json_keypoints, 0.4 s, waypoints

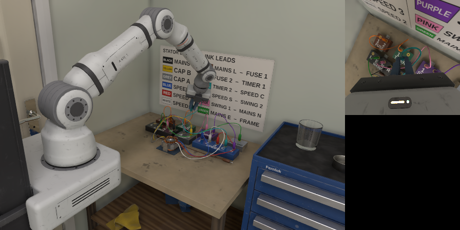R 762 -2 141, 25 40 -88, 57 -79 -20, 11. Base. Camera -376 -642 602, 78 52 -36, 56 -82 3
{"arm": {"points": [732.7, -50.4, 246.6, 753.5, 9.8, 143.8, 771.4, -14.8, 137.7]}, "base": [0.0, 0.0, 0.000]}

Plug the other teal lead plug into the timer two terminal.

{"arm": {"points": [728.9, -54.5, 194.7, 762.5, 2.3, 94.0, 777.2, -11.3, 93.2]}, "base": [0.1, 0.0, 0.000]}
